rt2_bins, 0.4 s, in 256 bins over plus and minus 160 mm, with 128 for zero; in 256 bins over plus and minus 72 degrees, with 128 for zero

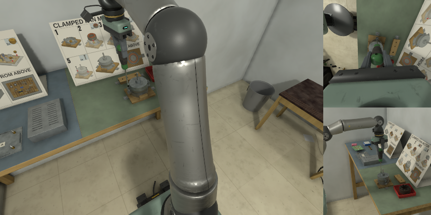R 572 -30 233, 0 0 -100, 97 23 0, 31. Base. Camera 1 112 540, 59 -33 -74, -48 -87 0

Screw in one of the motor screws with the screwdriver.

0 127 127 128 128 127 39 201 128 128 128
